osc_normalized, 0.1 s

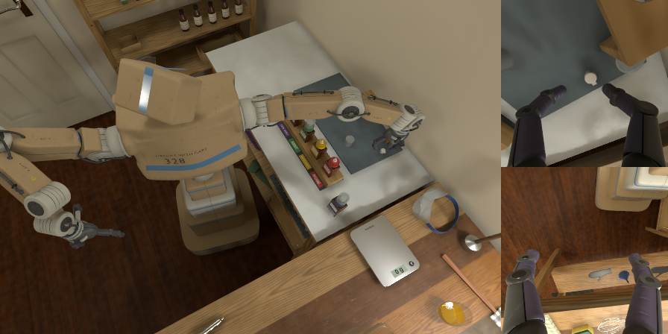R 302 -362 185, 0 0 -100, 0 100 0, 126, tips 0 -74 146, 0 74 147. L 168 803 57, 0 -1 -100, 33 94 -1, 51, tips 0 34 146, 0 -34 147. Base. Camera 617 96 1145, -42 10 -90, 25 97 -1

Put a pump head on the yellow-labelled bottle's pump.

[0.000, 0.000, 0.000, 0.000, 0.000, 0.000, -1.00, 0.000, 0.000, 0.000, 0.000, 0.000, 0.000, -0.005, 0.018, -0.019, 0.000, 0.000, 0.000, 0.19, 0.000, 0.000, 0.000, 0.000, 0.000, 0.000, 0.000, 0.000, 0.000]
